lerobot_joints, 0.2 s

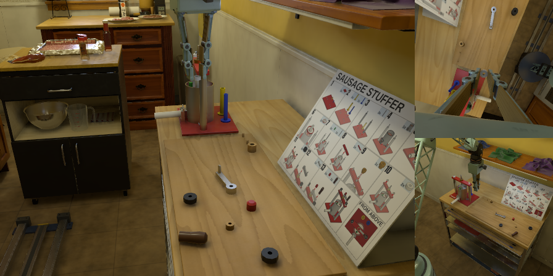R joints -8 31 97 -1 51 -93, 794 104 1112, 0 -1 -100, -98 -19 0, 23. Torso joints 147. Base. Camera 656 -946 1378, 14 90 -41, 99 -16 -1
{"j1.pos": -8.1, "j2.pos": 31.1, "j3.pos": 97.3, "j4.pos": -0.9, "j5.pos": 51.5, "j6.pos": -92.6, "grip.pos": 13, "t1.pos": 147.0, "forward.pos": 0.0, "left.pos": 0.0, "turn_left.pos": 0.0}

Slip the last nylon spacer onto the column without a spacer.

{"j1.pos": -10.9, "j2.pos": 31.6, "j3.pos": 93.0, "j4.pos": -0.2, "j5.pos": 55.4, "j6.pos": -92.1, "grip.pos": 10, "t1.pos": 147.0, "forward.pos": 0.0, "left.pos": 0.0, "turn_left.pos": 0.0}
